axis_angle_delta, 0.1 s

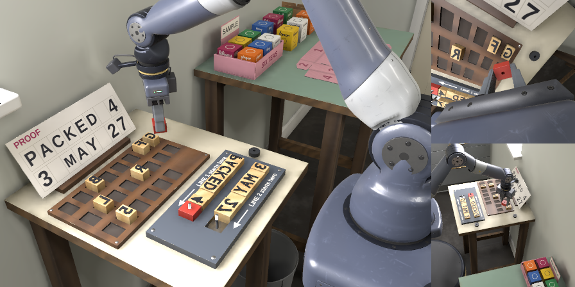R 584 -15 78, 1 -1 -100, 69 -73 1, 33. Base. Camera 37 655 607, 42 -71 -57, -86 -50 -1

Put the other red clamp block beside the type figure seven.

position: -4.2 2.8 0.0; rotation: 0.03 0.03 1.00 7.8; gripper: 2.5
base: 0.0 0.0 0.0
